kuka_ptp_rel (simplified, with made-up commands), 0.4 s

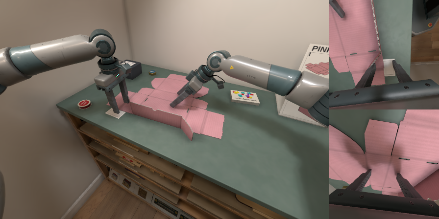R joints 91 20 -87 83 -79 60 -19, 696 78 19, 11 57 -81, -98 19 0, 94. L joints 100 54 -88 111 97 -96 -44, 565 305 41, 5 0 -100, -98 19 -5, 62. Torso joints 548. Base. Head 12 40. Camera 136 18 423, 75 16 -65, 21 -98 0

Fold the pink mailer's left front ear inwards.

R: PTP_REL {A1 -0.10, A2 0.02, A3 -0.07, A4 0.07, A5 -0.11, A6 -0.12, A7 0.02}
R: GRIP(95.0)
L: PTP_REL {A1 1.15, A2 -4.67, A3 -0.60, A4 -2.46, A5 1.93, A6 -0.69, A7 2.35}
L: GRIP(57.6)
SET_torso({t1 1.7})
